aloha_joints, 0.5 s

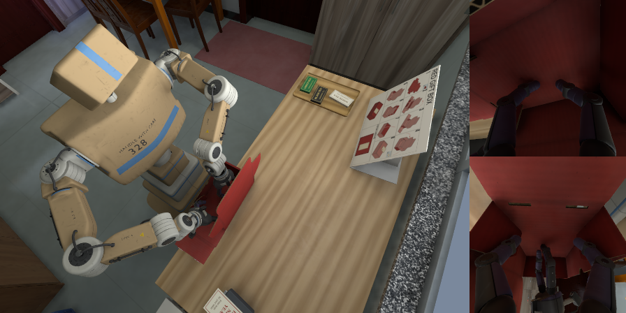R joints 94 29 -102 93 -49 14 -24, 426 -82 42, -1 53 -85, -100 -3 -1, 88, tips 0 -53 146, 0 52 147. L joints 102 -6 -112 79 -64 2 69, 439 21 19, 20 -6 -98, 30 95 0, 25, tips 0 21 146, 0 -21 147. Torso joints 415. Base. Camera 701 -179 962, -32 33 -89, 83 54 -10
[1.779, -0.112, -1.961, 1.376, -1.121, 0.032, 1.207, 0.20, 0.000, 0.021, 0.146, 0.000, -0.021, 0.147, 1.633, 0.505, -1.781, 1.620, -0.863, 0.242, -0.425, 0.70, 0.000, -0.053, 0.146, 0.000, 0.052, 0.147, 0.415, 0.000, 0.000, 0.000]

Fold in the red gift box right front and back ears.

[1.769, -0.114, -1.967, 1.370, -1.114, 0.029, 1.202, 0.22, 0.000, 0.021, 0.146, 0.000, -0.023, 0.148, 1.640, 0.617, -1.792, 1.654, -0.871, 0.274, -0.495, 0.79, 0.000, -0.054, 0.146, 0.000, 0.057, 0.146, 0.415, 0.000, 0.000, 0.000]
